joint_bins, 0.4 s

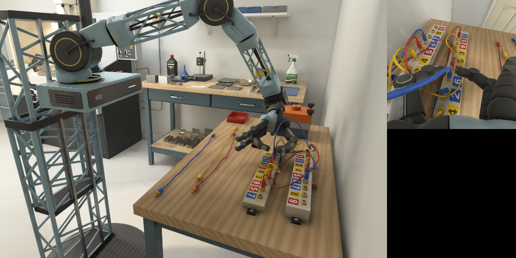R joints -17 68 19 80 111 -88 62, 753 127 958, 7 -87 -49, -99 -10 3, 21, tips 0 -24 157, 30 122 159, 0 20 160, -30 124 157. Torso joints 650. Base. Camera 775 -762 1350, -32 88 -35, 94 34 0

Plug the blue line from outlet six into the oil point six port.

128 128 128 128 128 128 128 18 128 132 128 128 128 128 128 124 128 128 128 128 128 128 128 128
